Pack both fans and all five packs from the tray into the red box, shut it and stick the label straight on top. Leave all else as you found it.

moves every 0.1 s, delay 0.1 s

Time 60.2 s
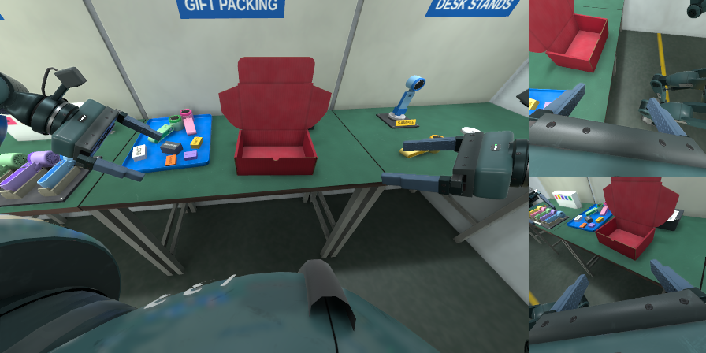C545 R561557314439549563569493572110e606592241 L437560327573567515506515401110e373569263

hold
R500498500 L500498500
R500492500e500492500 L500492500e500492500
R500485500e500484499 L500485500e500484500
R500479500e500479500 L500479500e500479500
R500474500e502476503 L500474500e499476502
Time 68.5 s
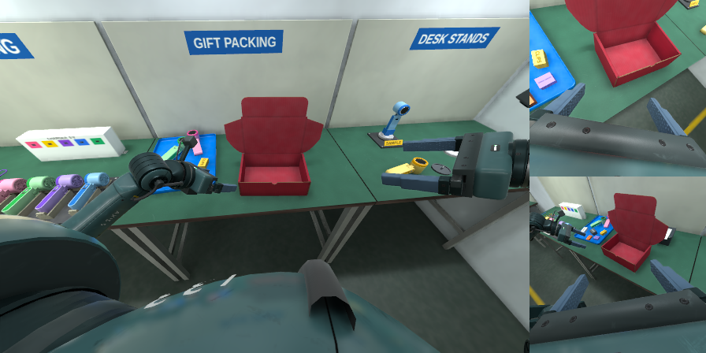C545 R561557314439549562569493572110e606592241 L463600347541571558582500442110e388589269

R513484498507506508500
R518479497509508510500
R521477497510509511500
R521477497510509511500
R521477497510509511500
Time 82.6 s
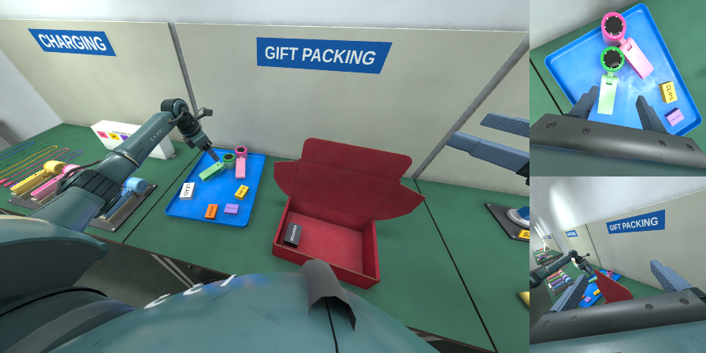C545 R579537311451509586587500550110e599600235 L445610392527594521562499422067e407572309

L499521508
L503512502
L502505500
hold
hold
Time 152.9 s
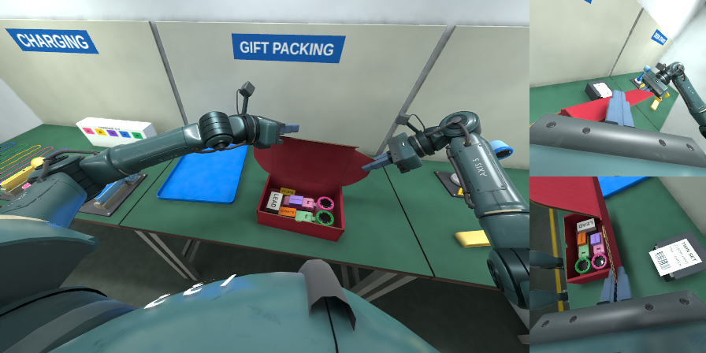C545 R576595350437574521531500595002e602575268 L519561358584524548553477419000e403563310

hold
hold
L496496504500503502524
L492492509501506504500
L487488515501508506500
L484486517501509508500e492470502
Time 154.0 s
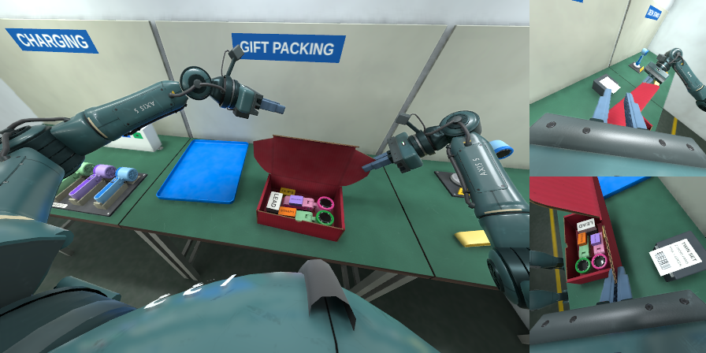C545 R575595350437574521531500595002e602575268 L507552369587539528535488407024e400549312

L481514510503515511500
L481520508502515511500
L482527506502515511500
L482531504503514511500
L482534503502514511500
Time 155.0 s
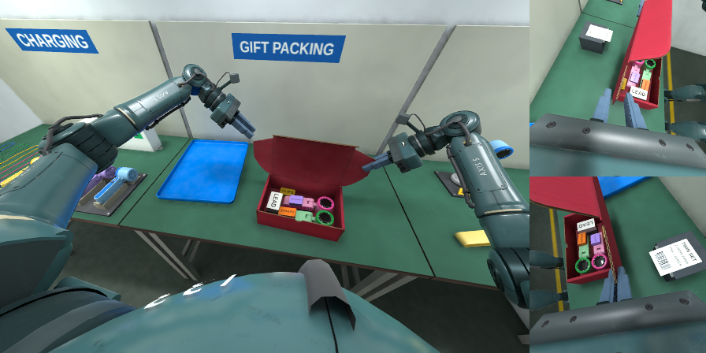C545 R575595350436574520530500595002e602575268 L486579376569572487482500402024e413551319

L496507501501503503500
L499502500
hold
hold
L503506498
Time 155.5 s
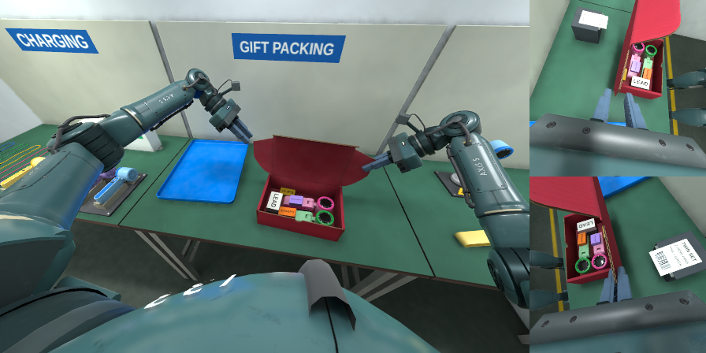C545 R576595350437574521530500595002e602575268 L485582377565574485478500403024e414551319

L507513496
L512519494
L516521494500500500497
L516519495
L512515497500500500497
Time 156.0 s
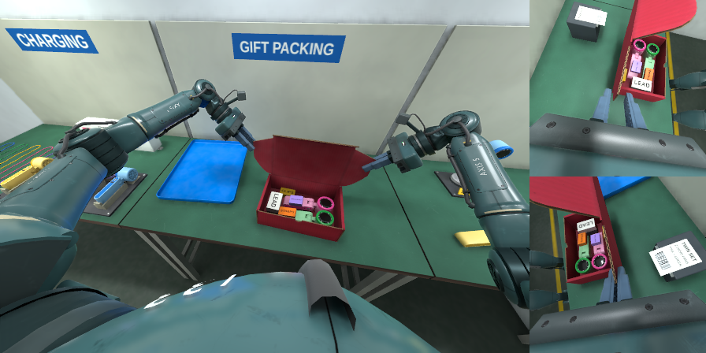C545 R576595350437574521530500595002e602575268 L489589375565574485478500403021e415555319

L507508499
R500500499499501500500 L502502499500499500497
R499501497500507500500 L499500497500492500500
R498501495500513500500 L498500494500485500497
R497501493500517501500 L499500492500482500500
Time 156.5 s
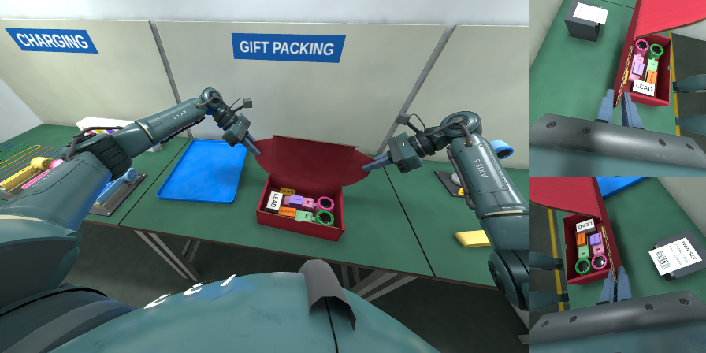C545 R575595350437574523534500594002e602576266 L492594373566575488482500402015e414557318

R496502493500519501500 L500500492500481500497
R496502494500519501500e502517479 L500500492500481499500e477494489
R495502495499519501500 L501500491500481499497
R495502495499520501500 L502500492500482500500
R494502495500519501500 L502500494500481500500
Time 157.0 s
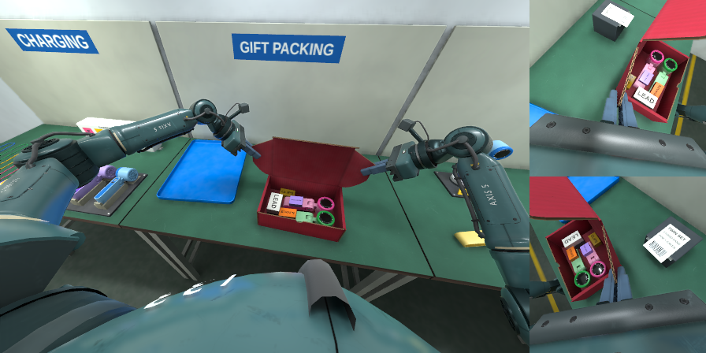C545 R573595346450574544566499576002e605586254 L492594369566574514520501402003e400555311

R494502495500519501500 L503500494499481500497
R493503496499519501500 L504500493499481500500
R493503496499519501500 L504500493499481500500
R493503496500519501500 L504500493499481500508
R492503497500519501500e490511498 L505500494499482500500
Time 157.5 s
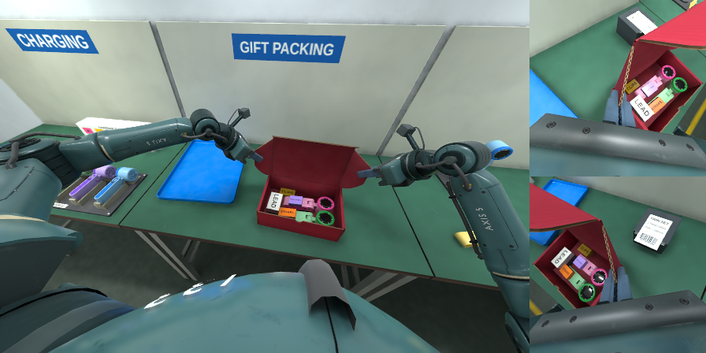C545 R570595344466574558586499551002e605590249 L494594365558574534549501413002e397553309

R492503498499518501500e487511501 L505500495499482500500
R492503499499518501500 L506500495498481500500
R492503499500519501500 L506500495499481500500
R491503499500519501500 L506500495499481500500
R491503500500519501500 L507500496499482500500
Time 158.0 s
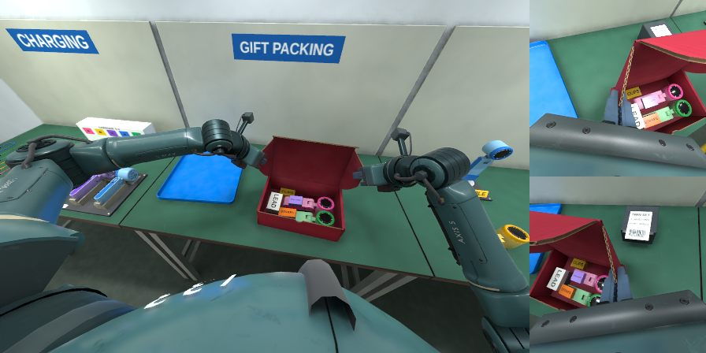C545 R567595342488574567598500519002e599595249 L496594362543573552576501435002e401556312

R491503501500519501500e487503512 L507500497498482500500
R492503501500518501510e492498513 L507500497498482500511e524503512
R492503502500518501500e495494515 L507500498499481500500e526502513
R491501502500518501500e504484519 L508500498499482500500
R489500503500514500500e509479520 L510501497499486500500
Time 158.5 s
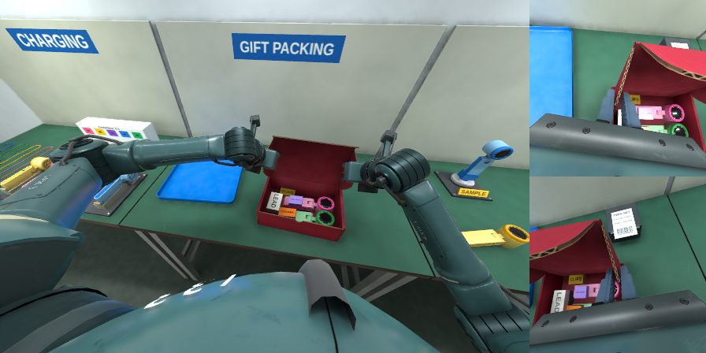C545 R563595342511574567599500484013e593595255 L500593360524573564594500465014e413558317

R490500504500509500500e506481517 L512501498499491501500
R491500504500505500500e501487513 L512501499499495501500
R491500505500502500500e499492510 L510501500500497500500
Re502494505 L506501500500500500500
R499500501500497501513e508493500 L501501500499503500512
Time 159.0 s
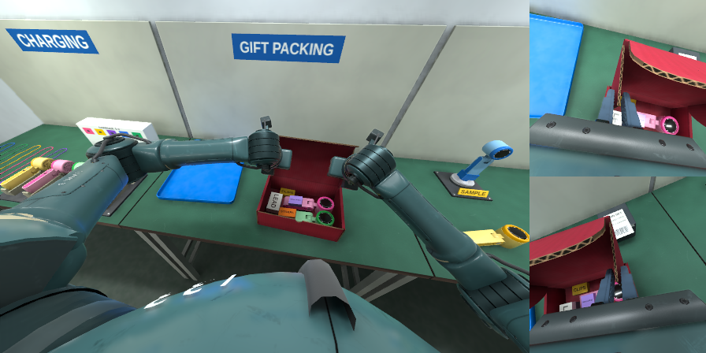C545 R558596344522574564595500468013e595587264 L505593360513573567598500481014e424560321

R508500497500490501500e524489488 L492501501499510500500
R516501494500485500524e536484478 L483502502500516500524
R521501494500483500500 L479501505500517500500
R521500497500483500518 L480501508500517500518
R520499501500484500500 L484500510500516500500
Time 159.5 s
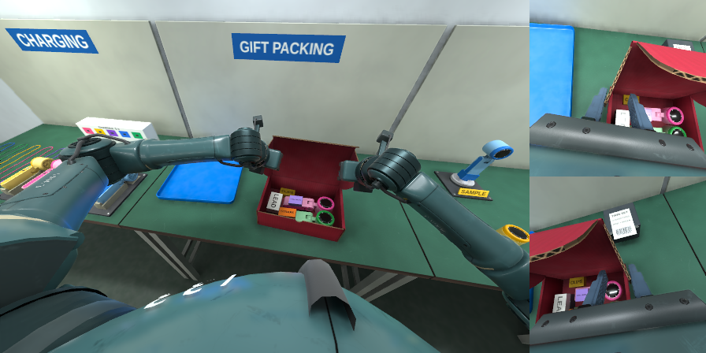C545 R563596342509574567599500486039e608580257 L500594361525574563593500463039e412558317

R517499504500486500500 L487500511500514500500
R510500503500492500500 L493499508500508500500
R503500501500497500500
R500500500
hold
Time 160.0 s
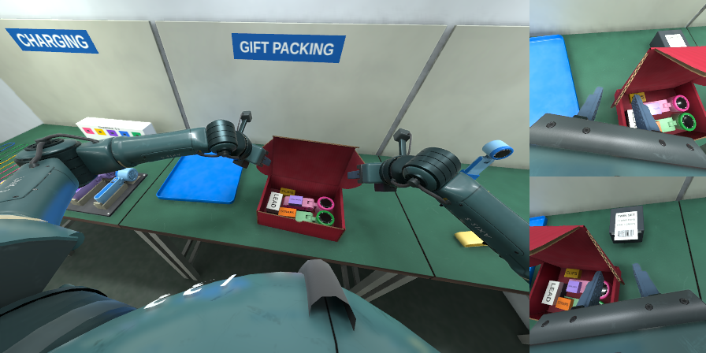C545 R569595343496574567600500506052e615577249 L494593365536574557584501446052e403555312

R500498499500501501500 L500498499499499499500
R499489495499505505500 L498488497496495495500
R499479492498509510500 L496478496493490491500
R500476491497511513500 L495476495491488490500
R502478493497511514500 L495479496491488490500
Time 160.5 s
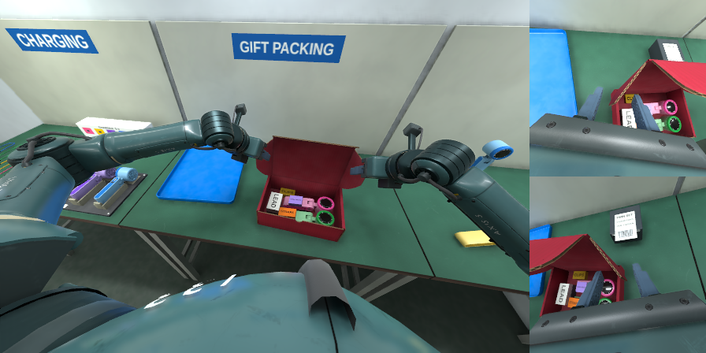C545 R569589341494574567599510497052e615576249 L493587363538574555588489454052e401554312

R505482496497511514500 L494482499491488490500
R507486498497512513533 L492485501491488490533
R509490500497512513500 L492490505491488490500
R510493503497511514500 L492494508491488489500
R511497506497511514500 L493497511490489489500
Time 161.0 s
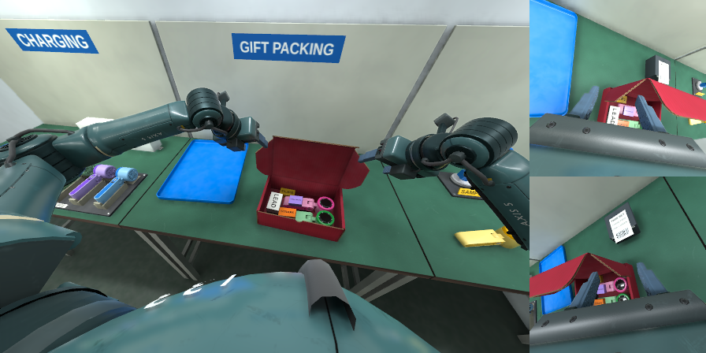C545 R573581340489576564589536473075e615575250 L489579364541576551591464481074e398552310

R510500507497511513500 L494500512490489490500
R509503509497512513500 L497503512491488490500
R507505511497512514500 L499505512491488490500e500501500
R504505512497511514500 L502506512491489489500
R501506512497511513500 L505506512491488489500
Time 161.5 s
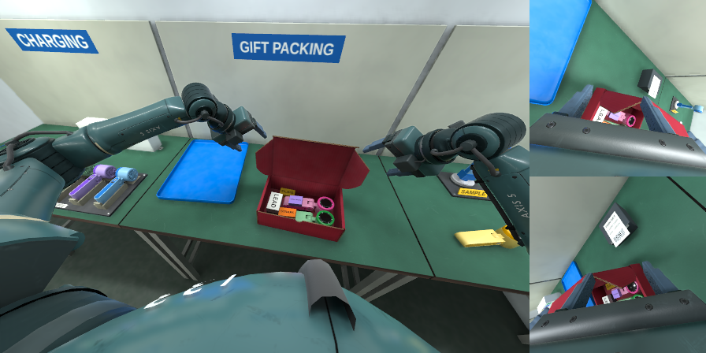C545 R577582344483576563571553455085e614577251 L487580370545576547585447505085e398553310

R498506513497512513500 L508506511491488490500
R496506513497512514500 L510506510491489490500
R494505513497511514500 L512505508491489490500
R492505514497511513500 L513505508491488490500
R490504514497512513500 L515504507491488490500
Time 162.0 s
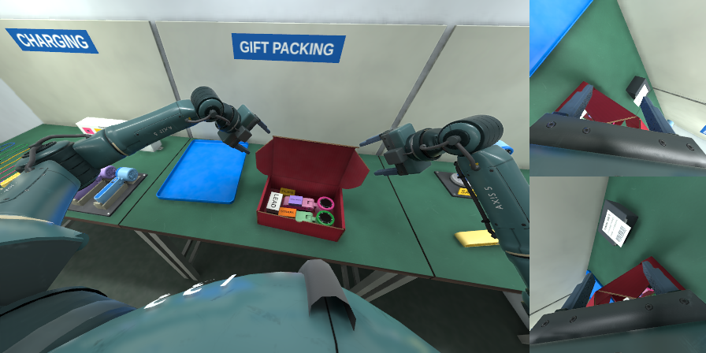C545 R576586351477575562545565438085e609581255 L492583375550575544569435532085e402557312

R488502512497511512500 L516503505492489490500
R484500501499507508500 L515500494495493494500
R481499492500502503500 L513498484498498498500
R482497489500498500500 L511496482500502500500
R485496492500496499500 L509496486501504500500
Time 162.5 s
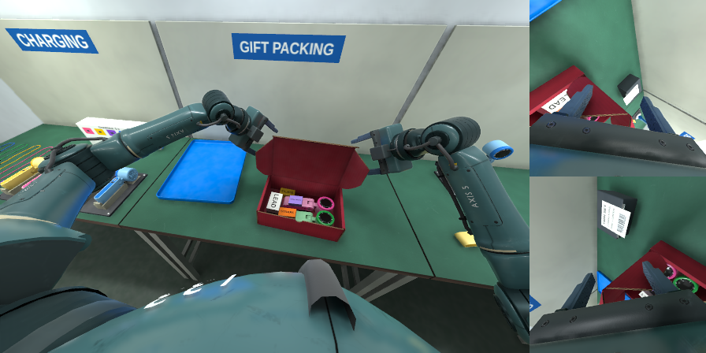C545 R568586352474573563527568432085e604584258 L500584373553573543556432547085e407560314

R485497496500493500500 L510497489500507500500
R485497497500492500500 L511497491500508500500
R490498499500494500500 L508497495500506500500
L504499498
hold
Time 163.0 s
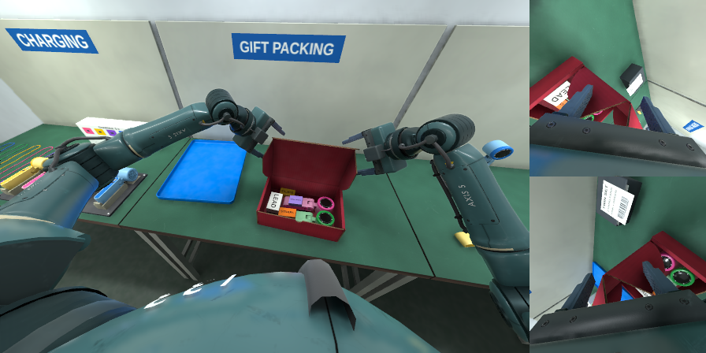C545 R562585351469573560534568435085e603584259 L504582368557573538561432541085e408560315

L500499499500500499500
hold
L500500500
R499500499 L502501498
R491501496500496501500 L507502491500505500500
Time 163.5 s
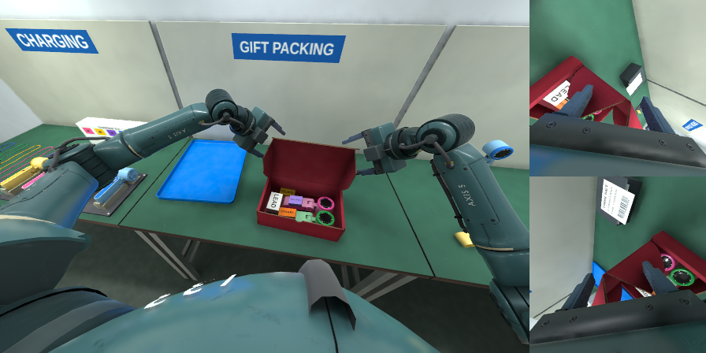C545 R562585351469573560534568435085e603584259 L505582368557573538561431540085e408560315

R484504492500491501500 L512504482500510500500
R484507487500488501500 L510507479499512500500
R488509484500488500500 L504510479499512499500
R492509485500489500500 L500510482500511499500
R494509487499489501500 L499509485500510499500
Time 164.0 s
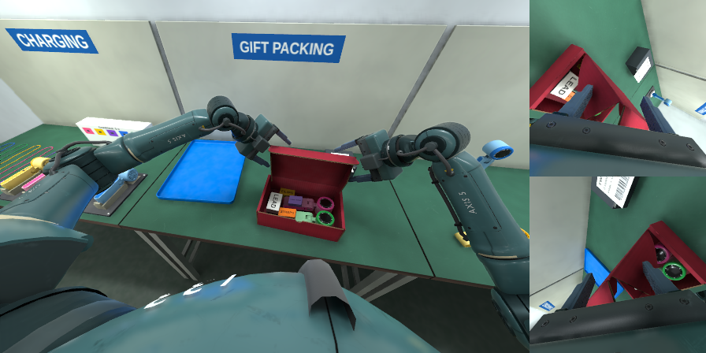C545 R555588345459573554545568442085e603585257 L508586360563573527567432529085e408561314

R495509489499489501500 L500508488500510500500
R495510489499490500500 L499508489499510500500
R494512488500490500500 L499510487499510500500
R493514486500490500500 L498512485500510499500
R494515485499491500500 L499513484500510499500
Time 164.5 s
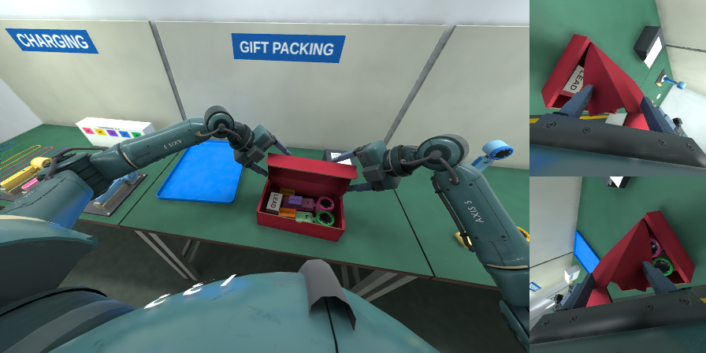C545 R553592339448573545554569452085e605587253 L507591352567573514571432516085e405563312

R494516485499490499500 L498514484500510499500
R493523484499486499500 L498520483500513500500
R493528484499484500500 L498526483500515500500
R495521490499489500500 L499519490500510500500
R498509496
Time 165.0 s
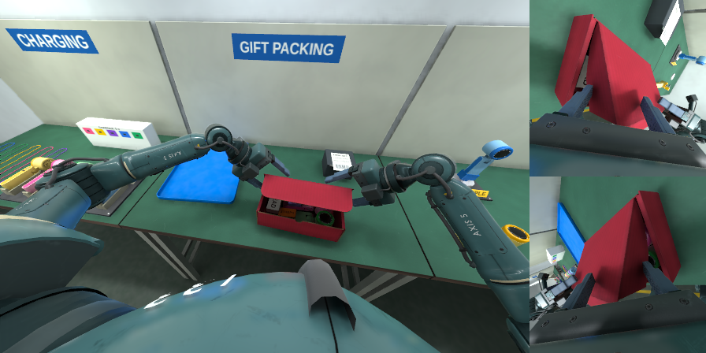C545 R549603331439573532564569465085e605589248 L506601344568573499573432499085e403567309

hold
L500500500
R502501499 L497501501500500500500
R514501497 L482507505500501500500
R526500492 L468513509
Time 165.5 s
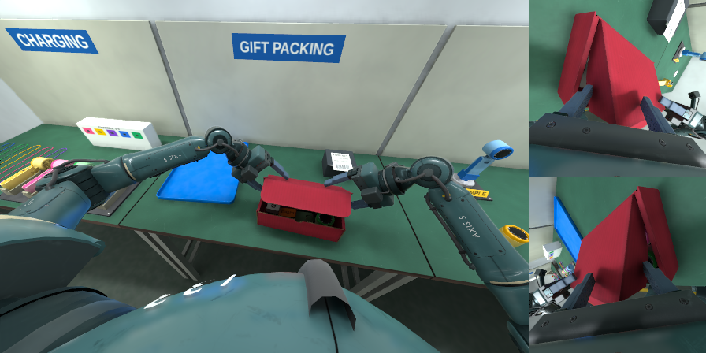C545 R551604329439573531564568466085e606589246 L503603344568573498573432498085e402568307

R529493484 L474514504500501500500
R523486477500501500497 L489512498e492498495
R518482473501504500500 L498507496
R515480470501508500500
R515478469500510501497
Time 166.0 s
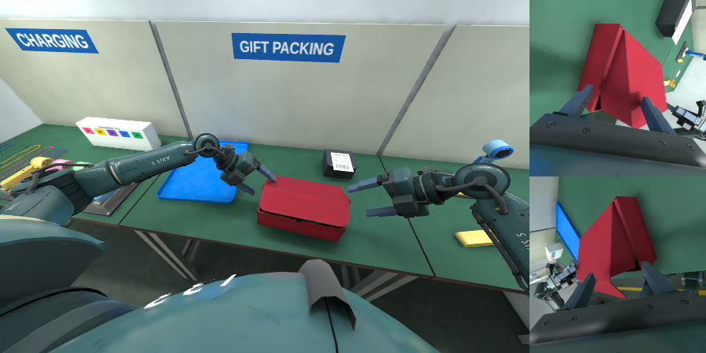C545 R562597319441573534563569464082e613586236 L497607345569573497573431497085e397567304

R510479471500510501500e513489467
R490484484501512501497
R469489497501514501500
R458491503501515501497
R457492504501514500500
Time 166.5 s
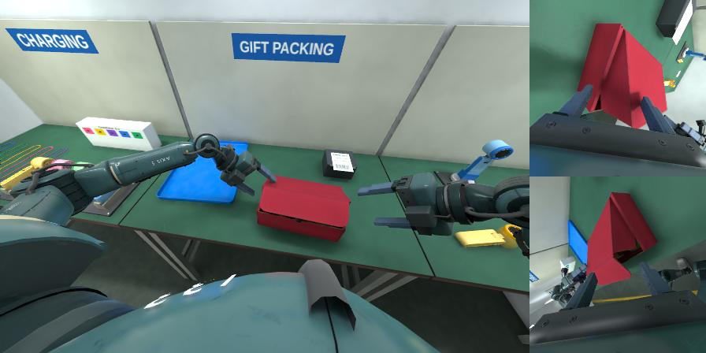C545 R557589310449572548552570451073e618583225 L497607345569573498573431497085e397567304

R458496506500509500497
R459501510
R459503511500500500497
R461503510
R476502506500500500497
